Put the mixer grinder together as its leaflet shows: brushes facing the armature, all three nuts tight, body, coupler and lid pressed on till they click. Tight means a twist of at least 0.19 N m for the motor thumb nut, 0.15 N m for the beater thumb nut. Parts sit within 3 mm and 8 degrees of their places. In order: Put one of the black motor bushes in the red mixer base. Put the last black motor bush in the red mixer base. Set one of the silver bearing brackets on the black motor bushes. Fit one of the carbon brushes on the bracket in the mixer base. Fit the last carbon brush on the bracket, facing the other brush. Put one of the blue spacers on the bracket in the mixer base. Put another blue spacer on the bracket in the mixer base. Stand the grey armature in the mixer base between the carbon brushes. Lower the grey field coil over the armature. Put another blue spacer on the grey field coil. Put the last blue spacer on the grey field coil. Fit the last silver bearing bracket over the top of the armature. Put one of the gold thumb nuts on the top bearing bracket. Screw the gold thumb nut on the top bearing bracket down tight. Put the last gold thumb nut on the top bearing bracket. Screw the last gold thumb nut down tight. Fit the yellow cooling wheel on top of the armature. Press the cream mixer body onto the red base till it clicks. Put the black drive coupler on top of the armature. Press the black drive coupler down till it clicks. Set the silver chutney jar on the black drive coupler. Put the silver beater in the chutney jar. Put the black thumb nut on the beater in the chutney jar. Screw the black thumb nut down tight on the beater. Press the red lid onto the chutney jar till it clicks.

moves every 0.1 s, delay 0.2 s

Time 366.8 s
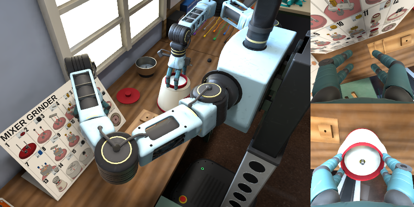C545 R525664455500600500541500591084t519450631i519550632m481551632r481450632e573603514 L448652386501600500576500565043t519530631i519470631m481471631r481530631e482610319

R502499500i503449490m503448490r503550490
Ri503449490m503448490r503550490
Ri503449490m503448490r503550490
Ri504449490m504448490r504550490
Ri504449490m504448490r504550490
Ri504449490m504448490r504550490
R502500500t499519500i502470499m502470499r502529499
Rt500502500i500497500m500497500r500503500
Rt500498500i500502500m500502500r500498500
Rt500496500i500504500m500504500r500496500
Rt500492500i500507500m500507500r500493500
Rt499492500i500508500m500508500r500492500
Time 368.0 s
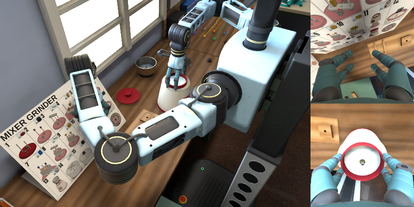C545 R525664455500600500541500591089t519448631i519553631m481554631r481448631e573603514 L448652386501600500576500565043t519530631i519470631m481471631r481530631e482610319

Ri500505500m500504500r500495500
Rt500499500i500502500
hold
Rt500501500i500499500
hold
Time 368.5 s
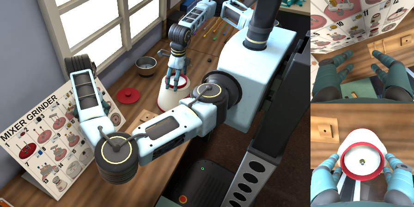C545 R525664455500600500541500591103t519440631i519560631m481560631r481440632e573603514 L448652386501600500576500565043t519530631i519470631m481471631r481530631e482610319

hold
R502496500
R502492501
R504485505
R508481512t500506500i500495500m500495500r500505500
R514480524t500512500i500489500m500489500r500511500
R520482537500501500500t500512500i500489500m500489500
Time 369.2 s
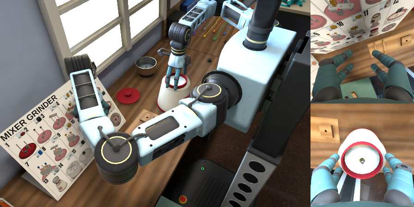C545 R525662455500600500541500591102t518440631i519559631m481560631r481440632e574603514 L448652386501600500576500565043t519530631i519470631m481471631r481530631e482610319

R526488551t500512500i500490499m500490499r500510499
R531495560500502500500t500512500i500490500m500489500r500510500
R533503565t500512500i500489500m500489500r500511500
R535509567t500512500i500488500m500488500r500512500
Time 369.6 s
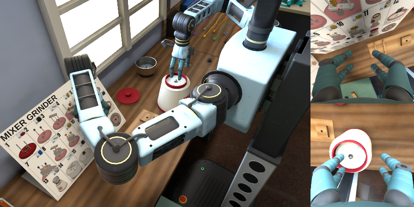C545 R530656465500600500542500591079t518453631i519549631m481549631r481450631e585601519 L448652386501600500576499565043t519530631i519470631m481471631r481530631e482610319

R536516566501501499500t500512500i500489500m500489500r500511500
R537521564501502499500t500511500i500488500m500489500r500511500
R540526561t500505500i500488500m500488500r500512500
R544529557501502499500i500499500m500497500r500504500
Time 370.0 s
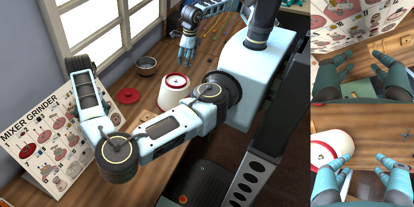C545 R540658485499600499543501590052t518468631i519536631m481537631r481463631e608604523 L448652386501600500576499565043t519530631i519470631m481471631r481530631e482610319

R548530553t500510498i500487497m500487497r500513497
R552530549501502500500t500502500i500496500m500496500r500504500
R557530544t500509497i500484496m500485496r500515496
R561529540501502499500t500497501i500501501m500501501r500499501
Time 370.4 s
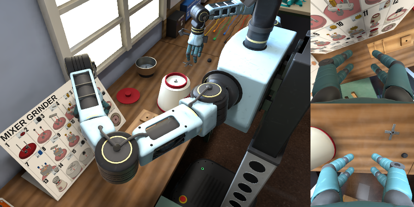C545 R553667504500600499545501589036t518475631i519528631m481528631r481473631e628608519 L448652386501600500576500565043t519530631i519470631m481471631r481530631e481610319

R563529536
R564528533501502499500e547501464 Le499499501
R565528531e541501462
R564528530m500501500r500499500e535500465
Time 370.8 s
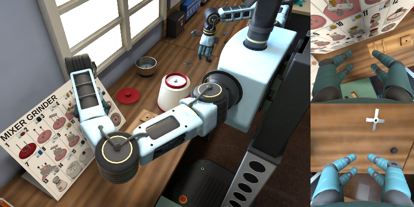C545 R571676517500600499547501589027t519478631i519521630m481521630r481479630e646609510 L448652386501600500576500565043t519530631i519470631m481471631r481530631e481610319

R559526527501501500500e528498469
R552523524e520497476
R540518518e514498483
R528513512500501499500
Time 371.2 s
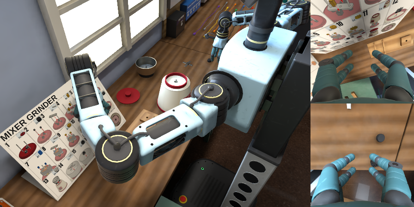C545 R591685527500600500548501588031t518476631i519524631m481524631r481476631e659609499 L448652386501600500576500565043t519530631i519470631m481471631r481530631e481609319

R516507506
R508503502
hold
hold
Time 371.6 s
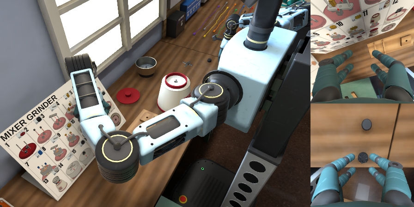C545 R601690532500600499548501587031t518476631i519524631m481524631r481476631e662609495 L448652386501600500576500565043t519530631i519470631m481471631r481530631e481609319

hold
hold
hold
R499499499
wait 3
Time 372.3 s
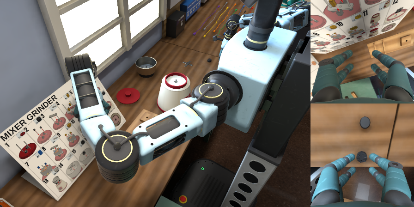C545 R602690532500600500549500587031t518476631i519524631m481524631r481476631e663609494 L448652386501600500576500565043t519530631i519470631m481471631r481530631e481609319

hold
R500502499
R500505499
R500511499
R500516500
R500518500
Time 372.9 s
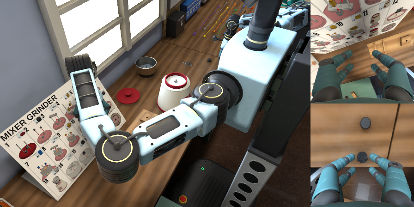C545 R602691532500600500549500587031t518476631i519524631m481524631r481476631e662609495 L448652386501600500576500565043t519530631i519470631m481471631r481530631e481609319

R500518499
R500514499
R501509499
R501505499
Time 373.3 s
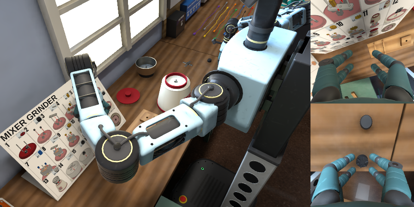C545 R601696532500600499549500587031t518476631i519524631m481524631r481476631e661609497 L448652386501600500576500565043t519530631i519470631m481471631r481530631e481609319

hold
hold
hold
Rt500506500i500495500m500495500r500505500
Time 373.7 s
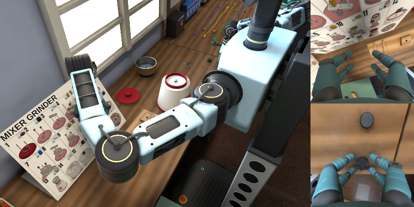C545 R601699532500600500549500587031t518476631i519524631m481524631r481476631e660609498 L448652386501600500576500565043t519530631i519470631m481471631r481530631e481609319

hold
Ri500494500r500505500
Rt500506500i500494500m500495500r500505500
Rt500506500i500494500m500495500r500505500
Rt500506500i500494500m500495500r500505500
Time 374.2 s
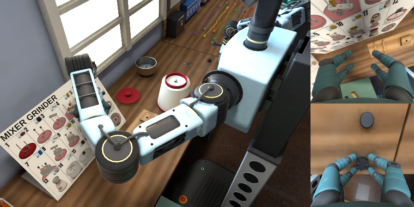C545 R601699532500600500549500587022t518481631i519520631m481520631r481480631e660609498 L448652386501600500576500565043t519530631i519470631m481471631r481530631e481609319

Rt500506500i500494500m500495500r500505500
Rt500506500i500494500m500495500r500505500
R500500500t500501500i500494500m500501500r500505500
Rt500503498i500496498m500496498r500503498
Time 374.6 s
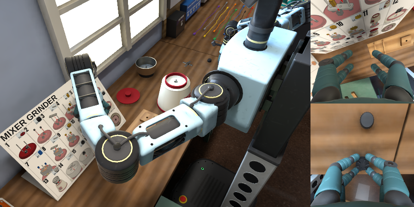C545 R601699532500600500549500587010t519488632i519514631m481515631r481485631e660609498 L448652386501600500576500565043t519530631i519470631m481471631r481530631e481609319

Rt500506497i500492496m500491496r500508496
Rt500509495i500487493m500486494r500512494
Rt500508496
Rt500507497r500512495
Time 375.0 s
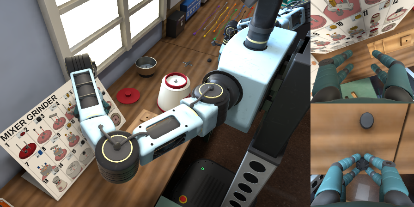C545 R601699532500600500549500587005t519490631i519511631m481514631r481487631e660609498 L448652386501600500576500565043t519530631i519470631m481471631r481530631e481609319

Ri500490496
hold
hold
R501497499501500500500
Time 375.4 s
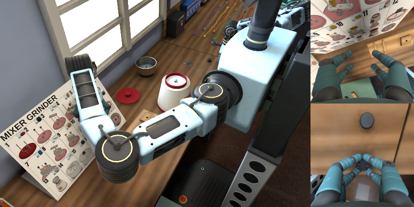C545 R601699532500600500549500587000t519493629i519509629m481512630r481489630e660609498 L448652386501600500576500565043t519530631i519470631m481471631r481530631e481609319

R500494499
R498488498
R494482496
R486475491
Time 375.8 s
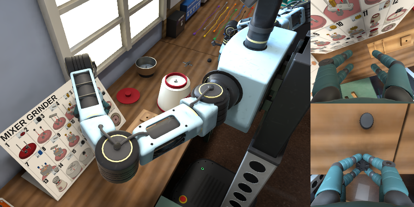C545 R601698532500600500549500587000t519493630i519509630m481512630r481489630e660609498 L448652386501600500576500565043t519530631i519470631m481471631r481530631e481609319

R476469487e498502502
R463467481e491504510
R453467476e484505519
R446469472
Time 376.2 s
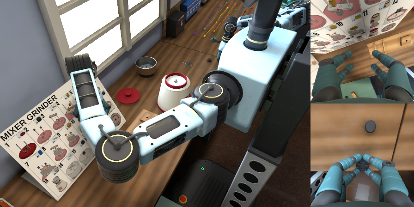C545 R598691530500600501549499587000t519493629i519509630m481512630r481489630e661608497 L448652386501600500576500565043t519530631i519470631m481471631r481530631e481609319

R443470470
R442471469
R442472468
R442473465
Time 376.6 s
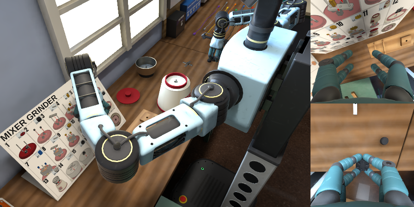C545 R582681523501600501549499587000t519493629i519509630m481512630r481489630e654610504 L448652386501600500576500565043t519530631i519470631m481471631r481530631e481609319

R444474463
R446475458
R450475454e441492522 Le499500501
R454476450e440489518
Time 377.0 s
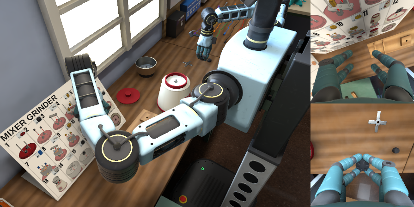C545 R563673512501600501549499587000t519493629i519509630m481512630r481489630e639609515 L448652386501600499576500565043t519530631i519470631m481471631r481530631e481609319

R458476446
R463477443500500501500
R466478440
R468480438
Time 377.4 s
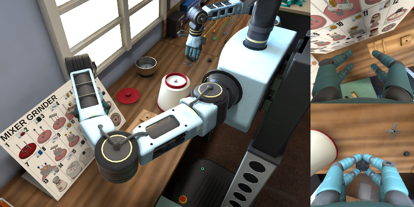C545 R547665497501600501549499587000t519493629i519509630m481512630r481489630e619607522 L448652386501600499576500565043t519530631i519470631m481471631r481530631e481609319

R469481437
R470485437
R471489438e434489482
R474496444
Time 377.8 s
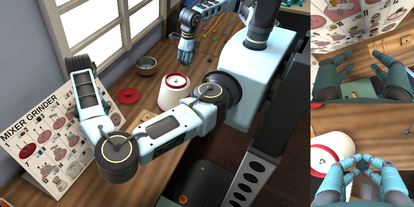C545 R536658478500600502549498587000t519493629i519509630m481512630r481489630e598603522 L448652386501600499576500565043t519530631i519470631m481471631r481530631e482609319

R478500452
R485503465
R491503478
R496503489
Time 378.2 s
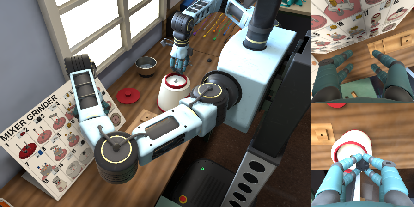C545 R527656460501600502549498587000t519493629i519509630m481512630r481489630e578600516 L448652386501600500576500565043t519530631i519470631m481471631r481530631e482609319

hold
Rt499504499i501492497m501489496r501512495
hold
hold
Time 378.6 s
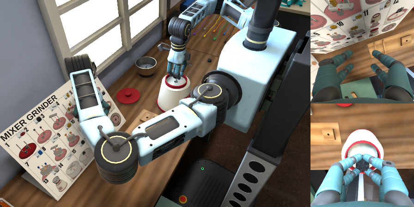C545 R525657454500600501549499587000t519493629i519509630m481512630r481489630e573600513 L448652386501600500576500565043t519530631i519470631m481471631r481530631e482609319

hold
hold
hold
R502499501
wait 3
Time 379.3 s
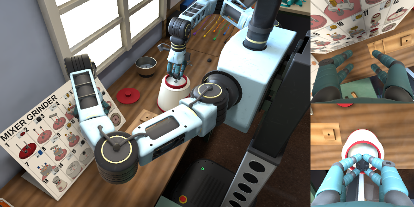C545 R525657454500600501549499587000t519493630i519509630m481511630r481489630e573600513 L448652386501600500576500565043t519530631i519470631m481471631r481530631e482609319

R502500500
R502501500
R502503501499501501500
R502504501
R502506501
R502507501500500500500
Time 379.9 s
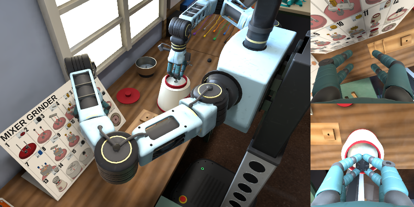C545 R525658454500600500549500587000t519493630i519509630m481511630r481489630e573600513 L448652386501600500576500565043t519530631i519470631m481471631r481530631e482609319

R502507501
R502507501
R501507501
R501507500
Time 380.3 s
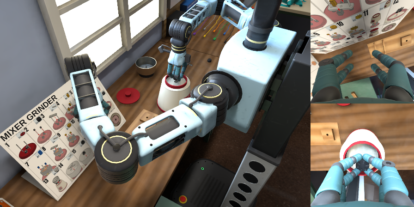C545 R525660455500600500549500587000t519493630i519509630m481511630r481489630e574602514 L448652386501600500576500565043t519530631i519470631m481471631r481530631e482609319

R501507500
R501506500
R502505500t499505497i501493497m501489495r501512494
hold
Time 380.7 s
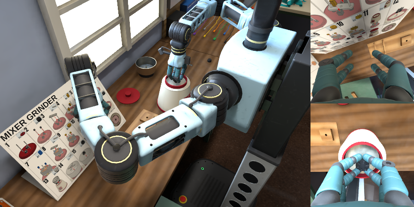C545 R525662455499600500549500587000t519493630i519508630m481511630r481489630e574603514 L448652386501600500576500565043t519530631i519470631m481471631r481530631e482609319

hold
Rt499505498i501493497m501489495r501512495
hold
R501500500
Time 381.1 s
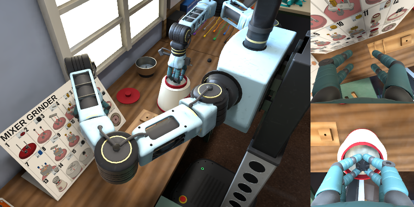C545 R525663455499600500549500587000t519493629i519509630m481511630r481489630e574603514 L448652386501600500576500565043t519530631i519470631m481471631r481530631e482609319

hold
Rt500502499i501496499m501494498r501506498
Rt500500499i500501500m500501500r500501500
Rt500498500i500502500m500502500r500498500
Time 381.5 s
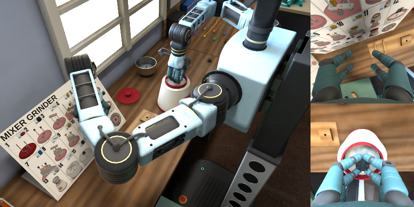C545 R525663455499600500549500587000t519493630i519509630m481511630r481489630e574603514 L448652386501600500576500565043t519530631i519470631m481471631r481530631e482609319

Rt500496500i500504500m500504500r500496500
Rt500487501i500511500m500510500r500489500
Rt500483501i500516501m500514500r500485500
Ri500515501r500488501
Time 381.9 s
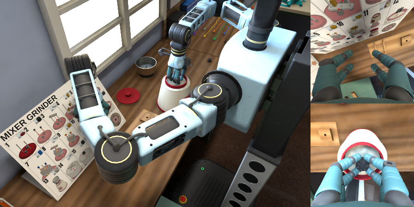C545 R525663455499600500549500587005t519490630i519511630m481515631r481486630e574603514 L448652386501600500576500565043t519530631i519470631m481471631r481530631e482609319

Rt500494500i500507500m500504500r500496500
Ri500501500m500499500
Rt500501500r500502500
hold
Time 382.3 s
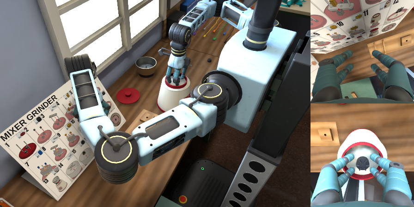C545 R525663455499600500549500587034t519475631i519525631m481526631r481474631e574603514 L448652386501600500576500565043t519530631i519470631m481471631r481530631e482609319

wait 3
R502498501
R502495501
R502491500499500499500
R503488499499500498500t500505500i500495500m500495500r500505500
R506486498497500495500t500501500i500498500m500498500r500502500
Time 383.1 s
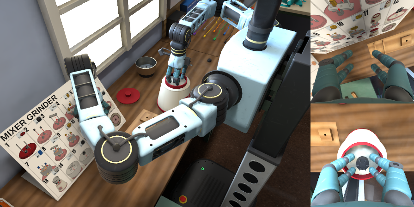C545 R525663455499600500549500587032t519476631i519524631m481524631r481476631e574603514 L448652386501600500576500565043t519530631i519470631m481471631r481530631e482609319

R508486497496500492500t500504499i500493498m500493498r500507498
R510488496494500490500t500504500i500496500m500496500r500504500
R510491496494500490500t500504501
R508493496495500492500i500498501m500498501r500502501
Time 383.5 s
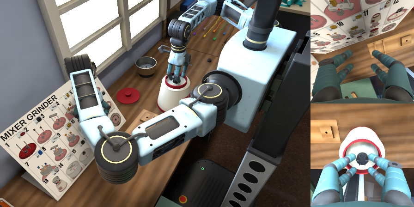C545 R526659454504600498549500587026t519478630i519521630m481521630r481479631e574602514 L448652386501600500576500565043t519530631i519470631m481471631r481530631e482609319

R506496497497500494500t500504501i500497501m500497501r500503501
R504498498498500496500t500502500i500499501m500499501r500501501
Rt500505499i500495499m500495499r500505499
Rt500501500i500499500m500499500r500501500
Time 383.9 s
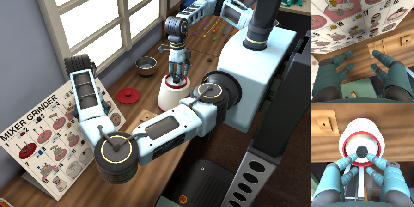C545 R529656453513599492549500587018t519483631i519517631m481517631r481483631e573602514 L448652386501600500576500565043t519530631i519470631m481471631r481530631e482609319

Rt500504498i500495498m500495498r500506498
Rt499500500i500500501m500500501r500500501
hold
Rm500501501r500498501
Ri500501500
